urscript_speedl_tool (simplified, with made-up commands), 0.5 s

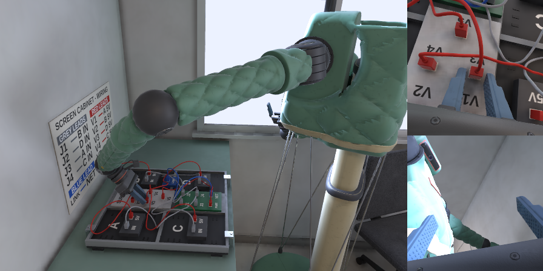R 398 486 1448, -40 -86 -32, -78 14 60, 110. L -238 734 986, 65 76 -4, -6 0 -100, 26. Base. Camera 1664, 0 41 91, 100 -1 0

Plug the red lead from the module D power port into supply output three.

right: speedl(in_tool([0.000, -0.001, 0.000, 0.00, 0.00, 0.00]), a=5)
right: rq_move(0)
left: speedl(in_tool([0.005, 0.000, -0.047, 0.00, 0.00, 0.00]), a=5)
left: rq_move(195)
set_base([0.000, 0.000, 0.000])
